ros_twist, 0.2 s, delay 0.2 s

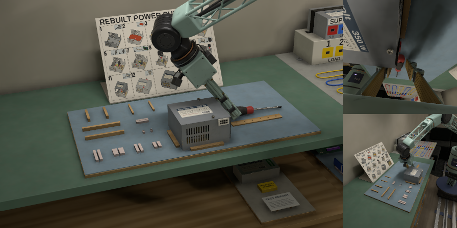R 843 -265 43, -55 -19 -81, 32 -95 0, 46. Base. Camera 914 1263 816, 7 -89 -46, -100 -6 -3

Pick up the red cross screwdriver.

twist: {linear: {x: 0.000, y: 0.000, z: 0.000}, angular: {x: 0.00, y: 0.00, z: 0.00}}
gripper: {position: 0.027}
cmd_vel: {linear: {x: 0.000, y: 0.000}, angular: {z: 0.00}}
